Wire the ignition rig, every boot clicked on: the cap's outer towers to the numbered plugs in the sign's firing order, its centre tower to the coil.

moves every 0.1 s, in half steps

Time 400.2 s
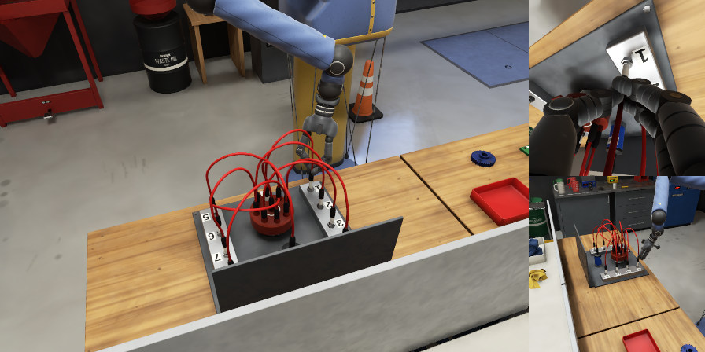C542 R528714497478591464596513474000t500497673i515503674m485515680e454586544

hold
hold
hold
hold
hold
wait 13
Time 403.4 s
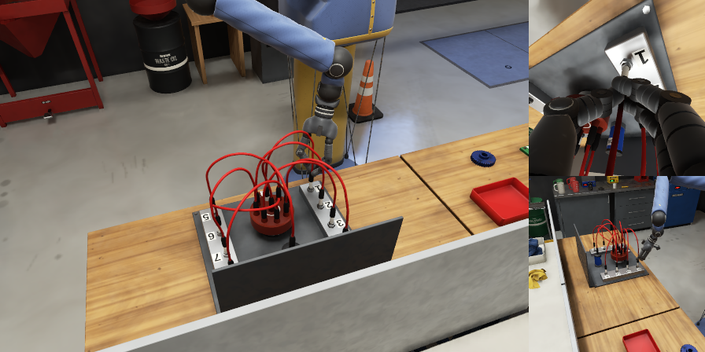C542 R528716497478591464596513474000t500498673i515503674m485515679e454587543

R500500504
R500490504
R500490502
Rt500526483i500484491m500467483
hold
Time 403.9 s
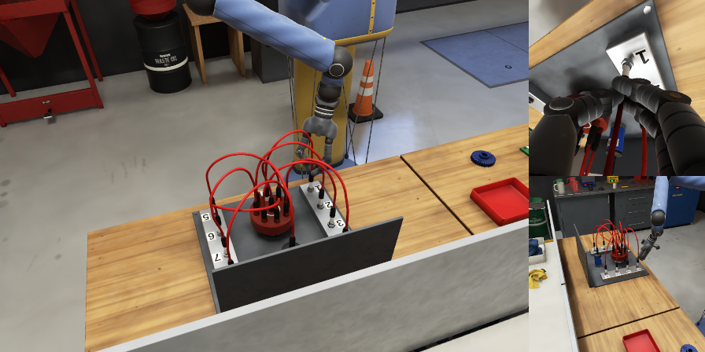C542 R528716496478591465596514474000t500498673i515503674m485515680e454587544

Rt500527481i500483490m500466482
Rt500527483i500483491m500466483
R502492504t500514491i500494496m500478489
Rt500488500i500515502m500501496
Rt500469503i500528504m500517498
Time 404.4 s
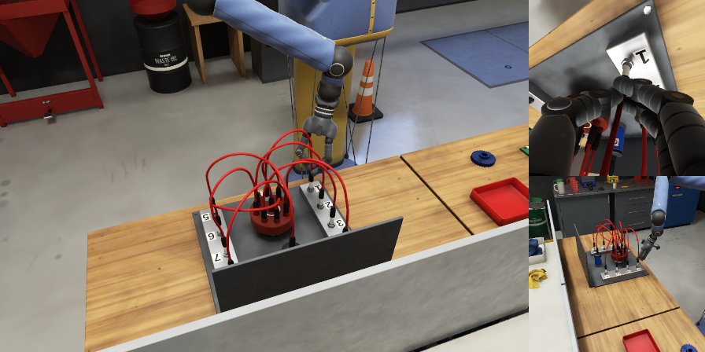C542 R528715496478591465596514474000t500493672i515508674m485517678e454587544

Rt500465504i500529504m500520498
Rt500474503i500521502m500519500
Rt500490501i500510501m500508501
Rt500499501m500502501
Rt500501500
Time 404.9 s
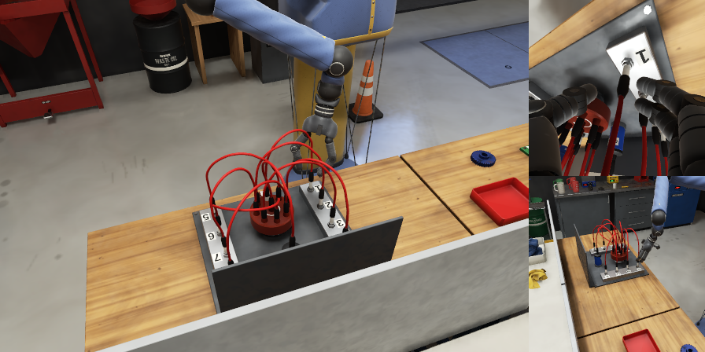C542 R528715497478591465596513474049t500463677i515534678m485536678e453586544

R508498502m500499500
R512498502
R512498506
R510496512
R513494520
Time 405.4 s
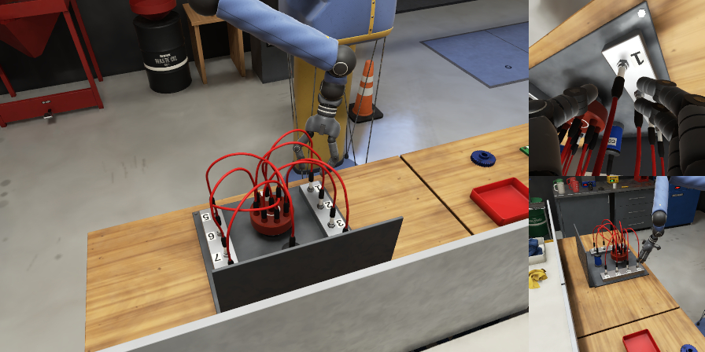C542 R530715498478591465596513474049t500464676i515534678m485535678e455586542

R517494529
R523494543e516494491
R532492555502500500500e524490487
R542486565506500498500e536466485
R546482573510500494500e532464489
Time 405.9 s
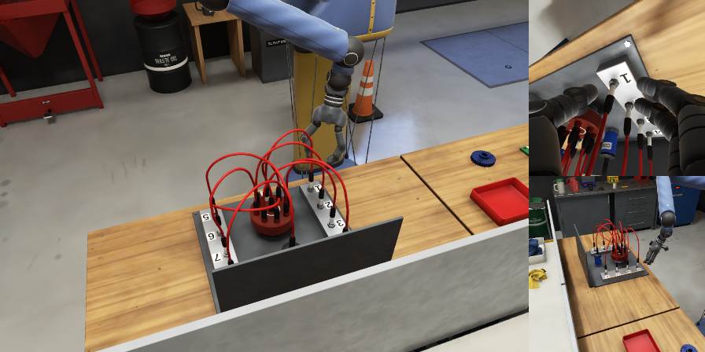C542 R538713511479592467596512475049t500464676i515534678m485535678e462582539

R544480571514500494500e516478495
R536482563514500492500e502492502
R526488545512500494500
R517490527508500496500
R510494514
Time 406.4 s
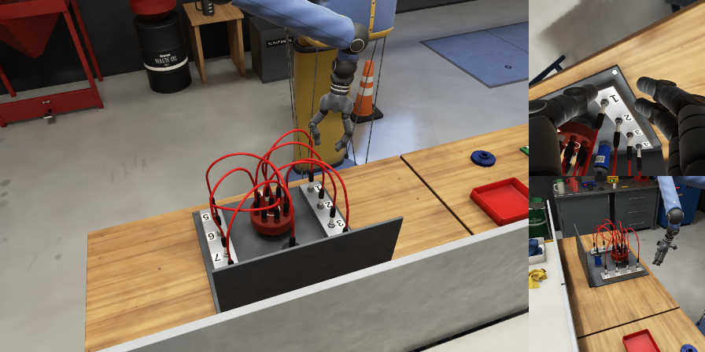C542 R546710524484596475597509476049t500464676i515534678m485535678e465578538

hold
hold
hold
hold
hold
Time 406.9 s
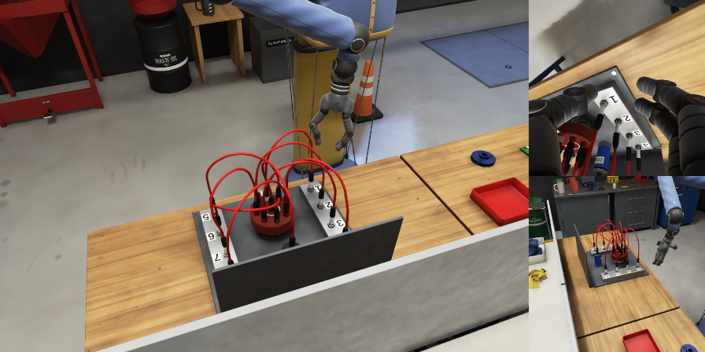C542 R546710524485596475597509476049t500464676i515534678m485535678e465578538

hold
hold
hold
hold
hold
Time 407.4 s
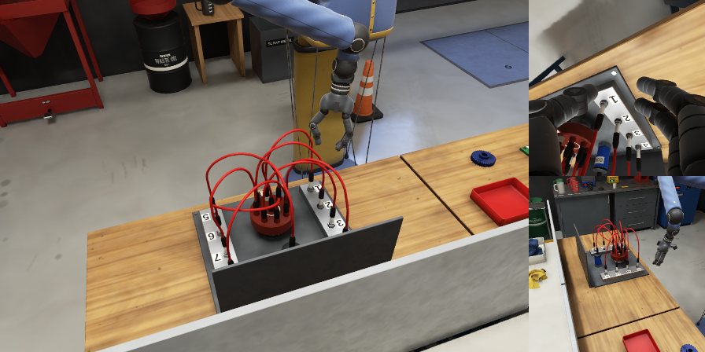C542 R546710524485596475597509476049t500464676i515534678m485535678e465578538

done
